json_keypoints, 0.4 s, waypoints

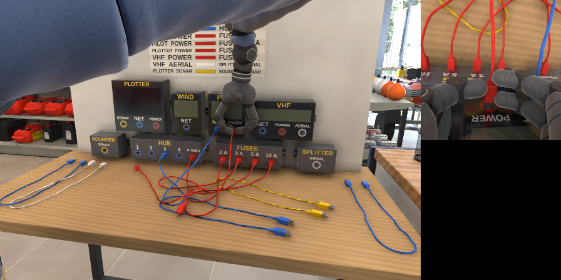R 880 -345 150, 10 13 -99, -9 99 12, 6, tips 0 -16 159, 15 11 159, -15 15 160. Base. Camera -102 -538 413, 93 26 -28, 27 -96 0
{"arm": {"points": [868.5, -361.1, 268.6, 881.5, -358.2, 148.6, 879.1, -332.0, 151.9], "thumb": [0.0, -16.0, 158.6], "index": [15.2, 10.6, 159.2], "middle": [-15.2, 15.4, 159.6]}, "base": [0.0, 0.0, 0.000]}

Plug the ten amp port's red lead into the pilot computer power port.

{"arm": {"points": [880.5, -360.5, 268.6, 893.2, -354.4, 149.0, 891.4, -334.6, 151.5], "thumb": [0.0, 6.8, 142.2], "index": [15.2, -5.4, 149.0], "middle": [-15.2, -5.7, 148.4]}, "base": [0.2, -0.5, 0.000]}
